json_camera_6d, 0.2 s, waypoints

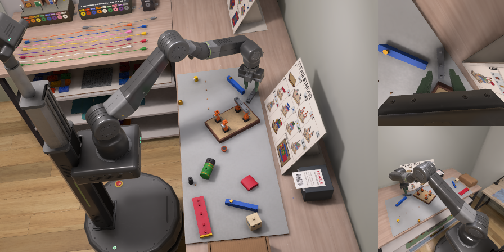R 297 -183 2004, 11 63 77, 88 30 -37, 40. Base. Camera 1548, -12 -62 -77
{"arm": {"position": [0.297, -0.183, 2.004], "rotation": [0.463, -0.717, 0.521, 0.879, 0.298, -0.371], "gripper": 0.040}, "base": [0.000, 0.000, 0.000]}

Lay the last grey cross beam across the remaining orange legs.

{"arm": {"position": [0.303, -0.175, 2.024], "rotation": [0.510, -0.704, 0.494, 0.853, 0.340, -0.396], "gripper": 0.040}, "base": [0.000, 0.000, -0.001]}
